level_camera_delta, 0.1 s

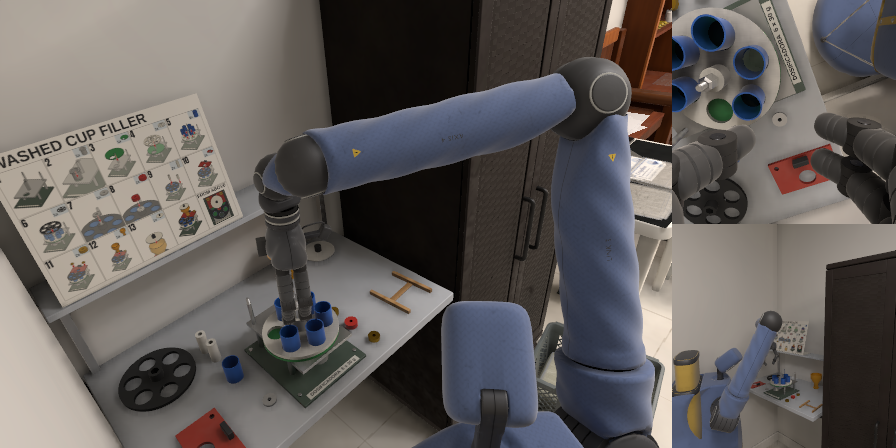R -142 580 642, -7 100 -3, 30 -1 -96, 44, tips 0 -34 177, 15 32 178, -15 33 178. Base. Camera 838, -5 54 84, 100 10 0

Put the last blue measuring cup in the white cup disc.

R499500500500500500501t500500500i500499500m500500500 B500500543
